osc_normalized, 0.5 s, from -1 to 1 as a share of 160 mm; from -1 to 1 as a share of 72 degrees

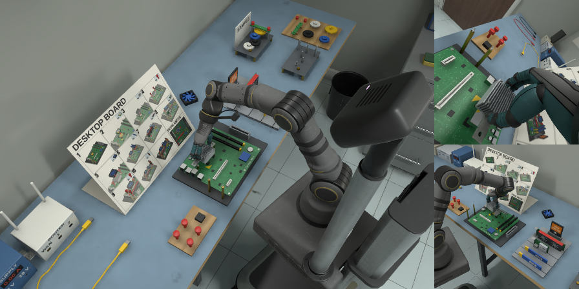R 451 153 88, -1 0 -100, -22 98 0, 50, tips 13 8 104, 20 71 106, 5 71 105. Base. Camera -167 651 1157, 45 -41 -79, -67 -74 0

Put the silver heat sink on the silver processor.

[0.012, -0.030, -0.032, 0.001, 0.001, 0.014, 0.11, -0.007, 0.003, 0.004, 0.000, 0.000, 0.000, 0.000, 0.000, 0.000, 0.000, 0.000, 0.000]
